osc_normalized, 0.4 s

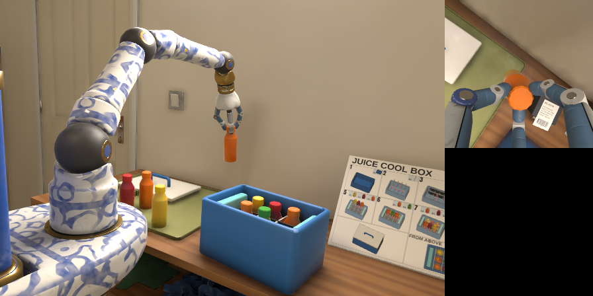R 707 19 310, 39 5 -92, 12 -99 -1, 28, tips 0 -20 146, 20 12 146, -19 11 146. Base. Camera -398 -620 493, 84 51 -20, 53 -85 6

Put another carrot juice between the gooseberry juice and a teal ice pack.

[-0.384, -0.453, 0.004, -0.004, 0.021, 0.004, 0.82, 0.000, 0.000, 0.000, 0.000, 0.000, 0.000, 0.000, 0.000, 0.000, 0.000, 0.000, 0.000]
